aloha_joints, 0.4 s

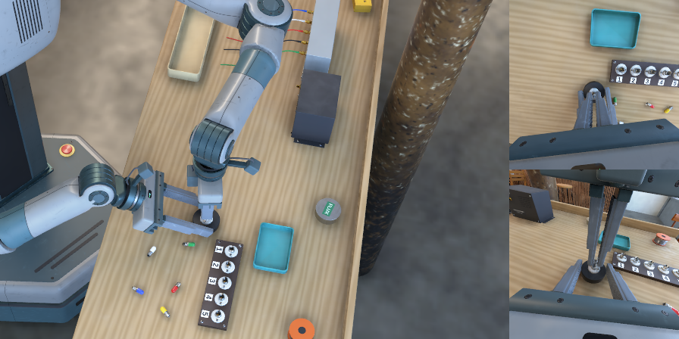R joints 30 15 -49 113 -158 60 15, 620 100 21, 59 63 -50, 73 -69 0, 58. L joints 81 27 -85 96 -98 91 -63, 621 101 52, 0 0 -100, 74 -67 0, 8. Torso joints 702. Camera 1249 -571 1632, -33 44 -84, 71 70 8
[1.420, 0.466, -1.492, 1.670, -1.708, 1.591, -1.108, 0.06, 0.531, 0.260, -0.863, 1.977, -2.763, 1.049, 0.269, 0.46, 0.702]

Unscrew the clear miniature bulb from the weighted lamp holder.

[1.381, 0.463, -1.434, 1.671, -1.739, 1.635, 0.000, 0.00, 0.531, 0.260, -0.863, 1.977, -2.762, 1.048, 0.269, 0.38, 0.702]
